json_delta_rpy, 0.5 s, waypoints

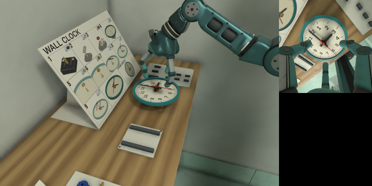R 391 358 973, 5 6 -100, -35 -94 -7, 82, tips 0 -49 153, 43 25 152, -43 25 152. Base. Camera -207 576 1354, 79 -19 -58, -24 -97 -2

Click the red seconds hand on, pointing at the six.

{"arm": {"position": {"x": -30.7, "y": -35.9, "z": 34.2}, "rotation": {"roll": 8.0, "pitch": -10.4, "yaw": 9.2}, "thumb": {"thumb_x": 0.0, "thumb_y": -0.6, "thumb_z": 0.0}, "index": {"index_x": -0.4, "index_y": -0.1, "index_z": 0.0}, "middle": {"middle_x": 0.0, "middle_y": 0.2, "middle_z": 0.1}}, "base": {"forward": -0.2, "left": 0.0, "turn_left": 0.0}}
